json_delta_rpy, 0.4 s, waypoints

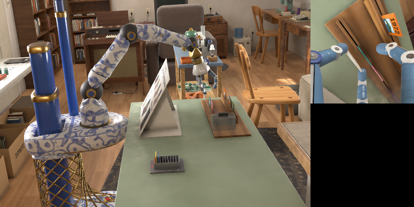R 656 58 103, 30 -1 -95, 37 -92 12, 58, tips 0 -37 147, 31 18 146, -33 19 147. Base. Camera 212 -1922 721, 8 94 -32, 99 -10 -6

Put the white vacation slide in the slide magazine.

{"arm": {"position": {"x": -41.3, "y": -93.6, "z": 5.5}, "rotation": {"roll": 2.4, "pitch": 6.0, "yaw": -3.1}, "grip": 0.40, "thumb": {"thumb_x": 0.0, "thumb_y": 0.0, "thumb_z": -1.0}, "index": {"index_x": -0.1, "index_y": 0.1, "index_z": 0.3}, "middle": {"middle_x": 1.0, "middle_y": -2.0, "middle_z": -1.0}}, "base": {"forward": 0.1, "left": -0.2, "turn_left": 0.0}}
